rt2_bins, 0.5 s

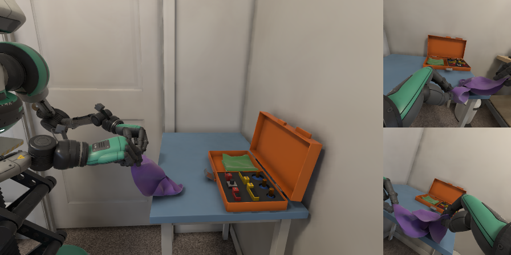R 496 -89 891, 53 40 -75, 80 8 60, 0, tips 15 37 125, 24 49 125, 8 49 127, -10 43 56, -22 42 51. L 489 74 853, 29 -71 -64, -95 -18 -24, 0, tips 14 -36 125, 23 -47 125, 7 -48 126, -10 -43 56, -22 -42 51. Base. Camera 581 -645 1175, 12 94 -31, 99 -12 3

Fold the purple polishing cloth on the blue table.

0 122 114 140 125 154 116 255 128 128 128 128 128 128 128 128 128 128 128 128 128 128 128 126 125 153 169 127 128 255 128 128 128 128 128 128 128 128 128 128 128 128 128 128 128 128 128 128
